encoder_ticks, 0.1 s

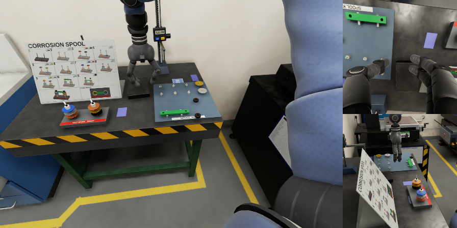R joints 127 28 -125 102 -68 28 83, 778 -161 134, 0 1 -100, 24 97 1, 51, tips 0 -37 177, 15 36 178, -15 36 178. Torso joints 511. Base. Camera 133 -36 531, 67 -27 -69, -38 -93 0
3494,2371,628,3209,1274,2367,2990,51,0,-37,177,15,36,178,-15,36,178,511,0,0,2048

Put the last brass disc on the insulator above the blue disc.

3501,2411,597,3207,1271,2356,2940,51,0,-38,177,15,36,178,-15,36,178,510,0,0,2048
